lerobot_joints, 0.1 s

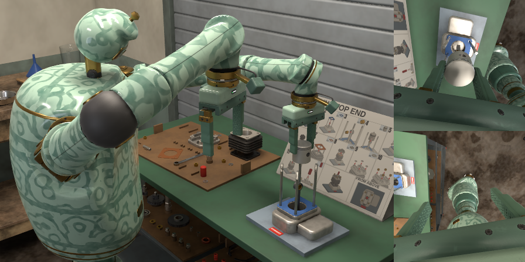R joints 141 47 -102 103 -103 130 -144, 401 -232 416, 0 0 -100, -44 -90 0, 110. L joints 104 11 -86 56 135 -122 36, 590 90 261, 0 -1 -100, -78 -63 0, 49. Torso joints 353. Base. Camera 470 -1203 833, -12 92 -38, 99 12 -3
{"right_j1.pos": 140.6, "right_j2.pos": 47.0, "right_j3.pos": -101.9, "right_j4.pos": 103.3, "right_j5.pos": -103.0, "right_j6.pos": 130.3, "right_j7.pos": -143.8, "right_grip.pos": 100, "left_j1.pos": 103.5, "left_j2.pos": 11.4, "left_j3.pos": -85.7, "left_j4.pos": 56.5, "left_j5.pos": 134.8, "left_j6.pos": -121.6, "left_j7.pos": 36.5, "left_grip.pos": 45, "t1.pos": 352.9, "forward.pos": 0.0, "left.pos": 0.0, "turn_left.pos": 0.0}

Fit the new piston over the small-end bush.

{"right_j1.pos": 140.6, "right_j2.pos": 47.0, "right_j3.pos": -101.9, "right_j4.pos": 103.3, "right_j5.pos": -103.0, "right_j6.pos": 130.3, "right_j7.pos": -143.8, "right_grip.pos": 100, "left_j1.pos": 103.6, "left_j2.pos": 11.3, "left_j3.pos": -85.7, "left_j4.pos": 56.4, "left_j5.pos": 134.8, "left_j6.pos": -121.7, "left_j7.pos": 36.5, "left_grip.pos": 38, "t1.pos": 353.0, "forward.pos": -0.1, "left.pos": 0.1, "turn_left.pos": 0.0}
